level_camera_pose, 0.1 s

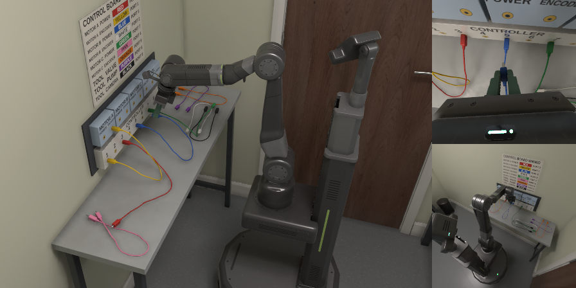R -220 1001 1518, -34 94 5, 13 0 99, 13. Base. Camera 1177, 1 60 80, 100 -1 0
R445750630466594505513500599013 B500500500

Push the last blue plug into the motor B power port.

R441741618466594506520500598000
